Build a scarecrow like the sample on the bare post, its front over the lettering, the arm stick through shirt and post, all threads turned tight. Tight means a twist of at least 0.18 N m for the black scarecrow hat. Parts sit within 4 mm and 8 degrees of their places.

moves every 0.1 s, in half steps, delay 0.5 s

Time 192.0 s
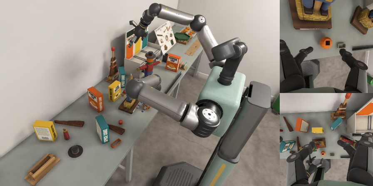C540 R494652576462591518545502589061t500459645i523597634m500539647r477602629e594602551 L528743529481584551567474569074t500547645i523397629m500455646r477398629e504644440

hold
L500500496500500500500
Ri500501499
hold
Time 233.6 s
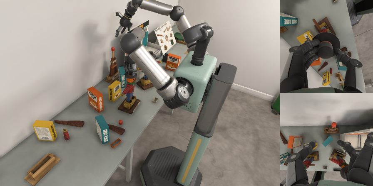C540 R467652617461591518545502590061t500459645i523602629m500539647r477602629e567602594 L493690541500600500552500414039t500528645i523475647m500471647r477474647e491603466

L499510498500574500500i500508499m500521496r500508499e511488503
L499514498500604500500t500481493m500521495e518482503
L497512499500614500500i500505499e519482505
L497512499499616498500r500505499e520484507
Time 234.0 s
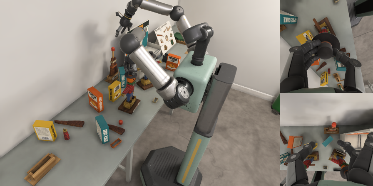C540 R467652617461590518544501590061t500459645i523602629m500539647r477602629e567602594 L493690541500600500550500413035t500523643i523480644m500469646r477480644e491603466

L498512501499614498500e520484507
L499512503500614500500e523486508
L499512503500616500500e524484509
L501510502499616498500t500480493i500505499m500517497e525484511
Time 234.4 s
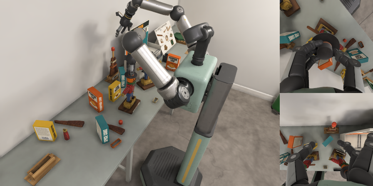C540 R467652616461590518544501590061t500459645i523602629m500539647r477602629e567602594 L493690541499600500488500401035t500523643i523483644m500470646r477482645e495599466

L501512502499614498500e526486513
L503512501500616500500e528486512
L505510501500616500500
L505510501499614498500e511498512
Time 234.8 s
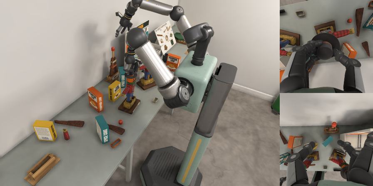C540 R467652616461591518544501590061t500459645i523602629m500539647r477602629e567602594 L492691541499600501418500443035t500523643i523483644m500470646r477482645e501594467

L506512499499614498500t500481493i500506498m500519496r500506498e499506510
L506512499500616500500e495506507
L507510496500616500500e498504508
L507510496500616500500e495506507
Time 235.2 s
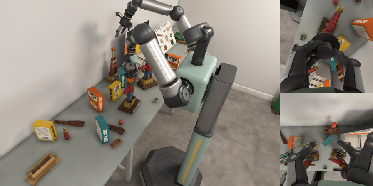C540 R467652617461591518545501590061t500459645i523602629m500539647r477602629e567602594 L492691542499600501406499534035t500522643i523482645m500469647r477481645e507590468

L506512494499614498500e495508507
L505510493499614498500e497506506
L503510494500614500500e496506505
L502512492500614500500e499504505
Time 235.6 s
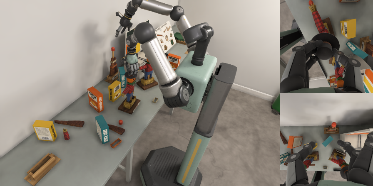C540 R467652617461590518545502590061t500459645i523602629m500539647r477602629e567602594 L492691543499600501464499593035t500522643i523482644m500469647r477481645e508589468

L502510492500614500500e501502506
L499510491500614500500e496504505
L499510491500614500500t500482494m500518496e493506504
L498508492500614500500t500491497i500502499m500509498r500503499e499502505
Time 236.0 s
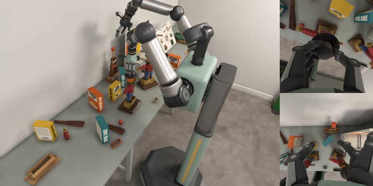C540 R467652617461590518545502590061t500459645i523602629m500539647r477602629e567602594 L493691543500600501546499589035t500522643i523483644m500469647r477481645e508589468

L498504492500614500500t500500499i500499500m500500501r500500501e513494506
L499502494500584500500t500501500m500499500r500499500
L500502496500538500500i500499500m500499500
Lt500499500i500499500m500499500r500499500
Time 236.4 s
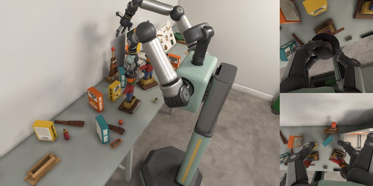C540 R467652617461590518545502590061t500459645i523602629m500539647r477602629e567602594 L494691542500600501597500525035t500522643i523483644m500470647r477481645e508589468

L500500496t500500499i500498500m500498500r500498500
Lt500504500i500493501m500495500r500493500
Lt500509501i500485502m500494500r500487501
Lt500510502i500487502m500496500r500489501
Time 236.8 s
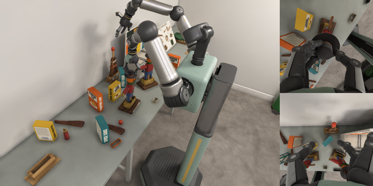C540 R467652617461591518545502590061t500459645i523602629m500539647r477602629e567602594 L494691542500600501597500477039t500525643i523481644m500468647r477480645e511587468

Li500492501m500499499
L502498496500494500500t500503501m500502500
L503496498498454501500i500499500m500503499
L503492498498412501500m500503500
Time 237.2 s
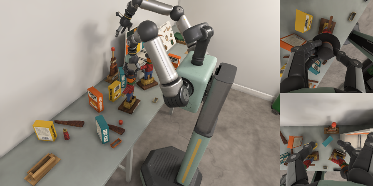C540 R467652617461591518545502590061t500459645i523602629m500539647r477602629e567602594 L493691541500600500597500477048t500530644i523472646m500464647r477472646e511587468

L503494501500390500500
L501498502500388500500
L500500500498388501500
L500498500499388503500
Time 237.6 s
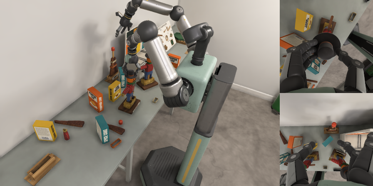C540 R467652617461590518545502590061t500459645i523602629m500539647r477602629e567602594 L494691541500600500600500500052t500535645i523468646m500465647r477468646e510588468

L500498500501386502500
L500500500500388500500
L499500498500388500500e479522508
L499500498498388501500
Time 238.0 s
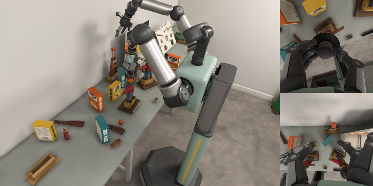C540 R467652617461591518545502590061t500459645i523602629m500539647r477602629e567602594 L493690542500600499567501574050t500535645i523467646m500467647r477468646e503592468

L499498498499388503500
L498498497499388503500
L500500496500388500500
L500500496500388500500e490512503
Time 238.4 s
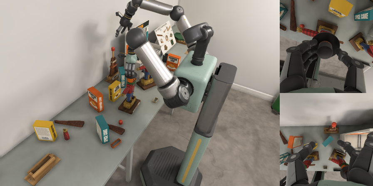C540 R467652617461590518545502590061t500459645i523602629m500539647r477602629e567602594 L493690542500600500499500600050t500535645i523467646m500467647r477468646e497597468

L497500495498386501500e498504504
L500498496499386503500e503498501
L501498495501388502500e498502501
L501498495501388502500e500500500
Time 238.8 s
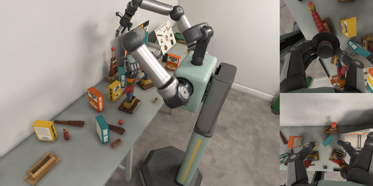C540 R467652617461590518545502590061t500459645i523602629m500539647r477602629e567602594 L492690542500600500418500558050t500535645i523467646m500467647r477468646e492602468

L500500493500388500500e497506502
L500498493500388500500e498502501
L501498495500388500500e501500502
L504498495500388500500e501500502
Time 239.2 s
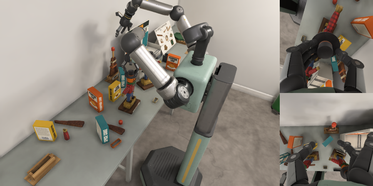C540 R467652617461590518545502590061t500459645i523602629m500539647r477602629e567602594 L492690542499600500403499477050t500535645i523467646m500467647r477468646e492602467

L506500494498386501500e499504503
L504498495499388503500t500498500i500501500m500502500r500501500e498504504
L504500495501388502500t500495500i500505500m500505500r500505500e497504502
L505500497500396500500t500491500i500508500m500509500r500508500e498500501
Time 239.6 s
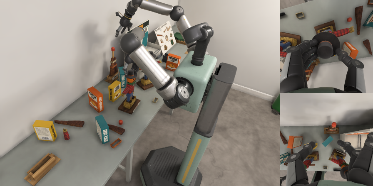C540 R467652617461591518545501590061t500459645i523602629m500539647r477602629e567602594 L492690541500600500443500418050t500535645i523467646m500467647r477468646e492602467

L503498498500434500500t500489500i500511500m500511500r500510500
L501498497500476500500t500496499i500501500m500502499r500501500
Lt500490497i500502499m500505498r500502499
Lt500483493i500505498m500510497r500505498
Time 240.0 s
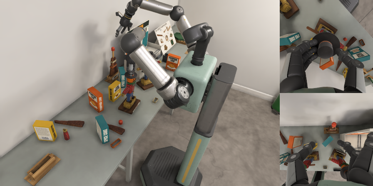C540 R467652617461590518545502590061t500459645i523602629m500539647r477602629e567602594 L493690541499600500524500403048t500534645i523468646m500468647r477469646e492602467

L501500497501508502500t500481492i500508497m500513496r500507497
L499506498501548502500t500479492i500511498m500518496r500511498
L499512498502590499500i500508498m500521495e514490504
L499512498499608498500e519484505
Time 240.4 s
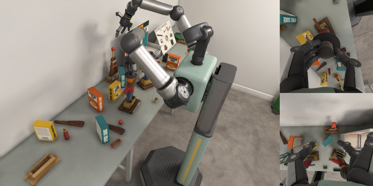C540 R467652617461591518545502590061t500459645i523602629m500539647r477602629e567602594 L493690541500600499552499414037t500526644i523475646m500471647r477475646e491602467

L500510500499614498500m500522495r500504499e521484509
L500510500499616498500e522484510
L503510501499614498500m500521495e524484509
L503510501499612498500e525484511
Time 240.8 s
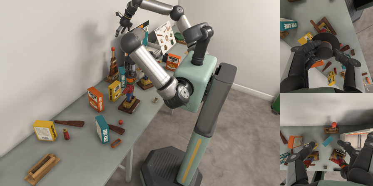C540 R467652617461590518544501590061t500459645i523602629m500539647r477602629e567602594 L492691541499600500520501402035t500523643i523481645m500470646r477482644e493601466

L503510501499616498500e525484511
L505510501500616500500e526484513
L507510500500614500500e526486513
L507510500499614498500e529488513
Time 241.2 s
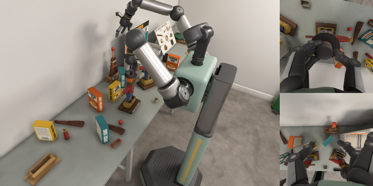C540 R467652617461591518544501590061t500459645i523602629m500539647r477602629e567602594 L492691541500600500433500426035t500523643i523481645m500470646r477483644e498596467

L506510499499614498500e514496513
L508510498499614498500e507500512
L508510498499616498500e502502511
L509510495499614498500e498506508
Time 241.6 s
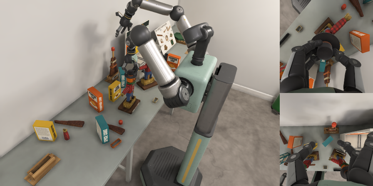C540 R467652617461590518545501590061t500459645i523602629m500539647r477602629e567602594 L492691542499600501400499501035t500523643i523481645m500470646r477483644e505591468

L509510495499614498500e497506506
L508510493497614499500e498506508
L508510493497614499500e495506507
L507510492499614498500e494506506
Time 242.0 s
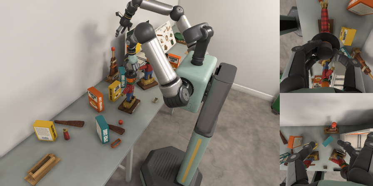C540 R467652617461591518545501590061t500459645i523602629m500539647r477602629e567602594 L492691543499600501435499576035t500523643i523481645m500470646r477483644e508589469

L506510490499614498500t500481494r500505498e498502504
L506510490499614498500e495504503
L504510491499612498500e493506504
L503510489499612498500e498504504
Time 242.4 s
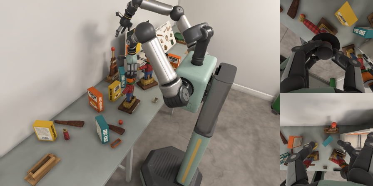C540 R467652617461590518545502590061t500459645i523602629m500539647r477602629e567602594 L493691543499600500514500599035t500523643i523481645m500470647r477483644e508589469

L501508490500614500500t500486496i500504499m500516497r500504499e497504502
L499504491500614500500t500495499i500501500m500506500r500501500e507498505
L499500491499606498500t500501500i500499500m500499500r500499500e520492507
L500500493498566501500e516494507
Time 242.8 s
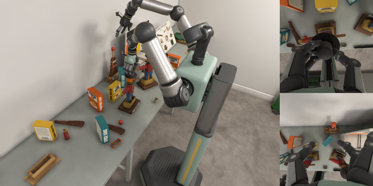C540 R467652617461590518545502590061t500459645i523602629m500539647r477602629e567602594 L494691542500600500577500564035t500523643i523481645m500470647r477483644e508589469

Li500499500r500499500
L500500496500504500500t500500499i500499500m500499500r500499500
Lt500502500i500497500m500498500r500496500
Lt500508500i500489500m500493499r500488501
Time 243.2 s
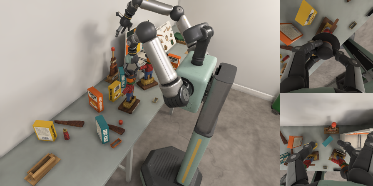C540 R467652617461591518544502590061t500459645i523602629m500539647r477602629e567602594 L494691541500600500599500488037t500524644i523480645m500469647r477482645e510588468

Lt500510501i500487501m500495500r500486502
Li500489501m500497500
Lt500505501i500495501m500501500
L502496499500472500500i500499501m500502500
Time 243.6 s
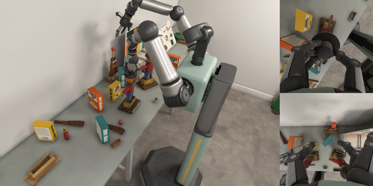C540 R467652617461591518545502590061t500459645i523602629m500539647r477602629e567602594 L493691541500600500597500477041t500526643i523478645m500467647r477480644e511587468

L501492502500426500500t500500501m500503500
L501494502500396500500m500503500
L501498502500388500500
L500498500501388502500m500502500
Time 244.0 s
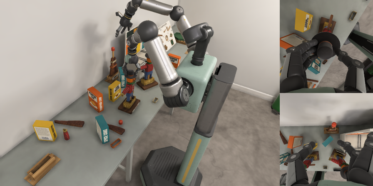C540 R467652617461591518545502590061t500459645i523602629m500539647r477602629e567602594 L493691541500600500597500477054t500534644i523467646m500463647r477468646e511587468

L502498499501386502500e474520503
L500498500500388500500
L500500500498388501500
L499500498498388501500
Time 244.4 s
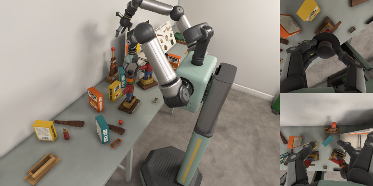C540 R467652617461590518545502590061t500459645i523602629m500539647r477602629e567602594 L493690542500600500591500542051t500535645i523467647m500466647r477467646e505591468

L499500498500386500500
L499500498500386500500
L499500498498388501500e481524507
L498498497498388501500
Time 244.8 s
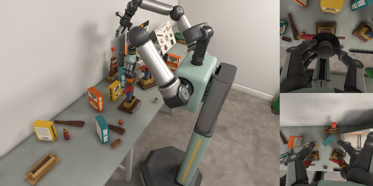C540 R467652617461590518545502590061t500459645i523602629m500539647r477602629e567602594 L493690543500600500519500598050t500534645i523467647m500467647r477467646e499595468

L498498497498386501500e484520505
L500498496500388500500e494508501
L499500494501388502500e500500500
L500498493499388503500e498500501
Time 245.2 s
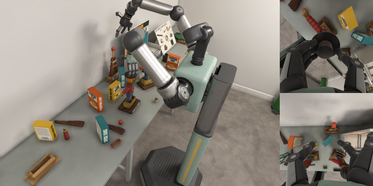C540 R467652617461591518545501590061t500459645i523602629m500539647r477602629e567602594 L492690543500600500447500585050t500534645i523467647m500467647r477467646e494601468

L501498495498388501500e498502504
L501500495500388500500e498504501
L501500495500388500500e502500499
L501498495500388500500e498504501
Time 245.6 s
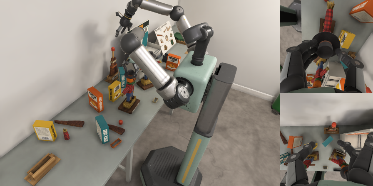C540 R467652617461591518545502590061t500459645i523602629m500539647r477602629e567602594 L492690542500600500401500516050t500534645i523467647m500467647r477467646e492603467

L503498494500386500500e498500501
L503500494500388500500e497504502
L504498495498388501500t500499500e501500502
L504498495498388501500t500496500i500504500m500504500r500503500e498504504
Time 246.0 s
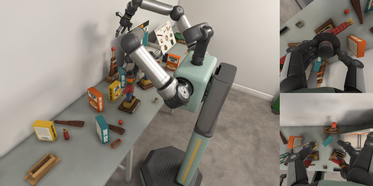C540 R467652617461591518545502590061t500459645i523602629m500539647r477602629e567602594 L492690542500600500430500429050t500534645i523467647m500467647r477467646e492603467

L503498498501388502500t500492500i500507500m500507500r500507500e501500502
L503500498501416502500t500489500i500510500m500510500r500510500
L502498496500462500500t500497499i500501500m500501500r500501500
L502498496t500492497i500502499m500504498r500502499
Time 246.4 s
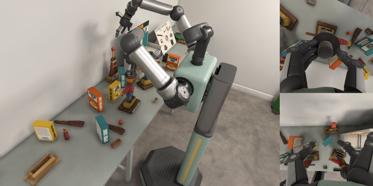C540 R467652617461591518545502590061t500459645i523602629m500539647r477602629e567602594 L492690541500600500506500400049t500534645i523467647m500467647r477467646e492603467

Lt500484494i500505498m500510497r500505498
L502498496500500500500t500479492i500510497m500513496r500509497
Lt500482493m500514497
Lt500480493i500509498m500519496r500508499
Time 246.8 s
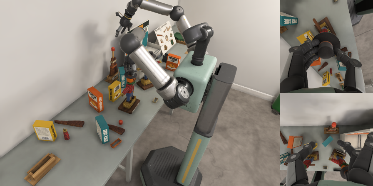C540 R467652617461591518545502590061t500459645i523602629m500539647r477602629e567602594 L492690541500600500552500414039t500527645i523474647m500470647r477474646e491603467

Lt500484495i500506499m500520496r500504500
L500500500500524500500t500488497i500504500m500518497r500501501
L499506498500560500500t500487496i500503500m500518496
L499512498502582499500t500486495
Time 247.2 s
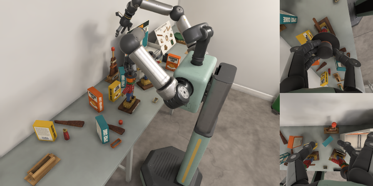C540 R467652617461591518544501590061t500459645i523602629m500539647r477602629e567602594 L493691541500600500552500414036t500523643i523479645m500469647r477481644e491603467

L499516498500588500500t500483494i500504499m500518496r500502500
L497516499500592500500t500480493i500505498m500520495r500504499
L498514501499592498500t500480493i500506498m500521495r500505498
L498512501499590498500t500479492i500507498m500522494r500506498
